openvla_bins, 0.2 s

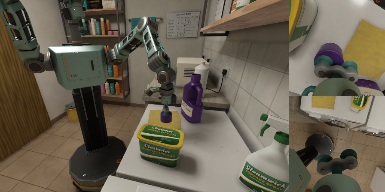R -242 -251 528, 21 89 41, 22 37 -90, 40. L 109 88 658, 5 93 36, 2 -36 93, 0. Camera 466, -1 -92 -40

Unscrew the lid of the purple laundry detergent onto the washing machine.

128 128 128 128 128 128 255 124 163 132 134 168 151 0
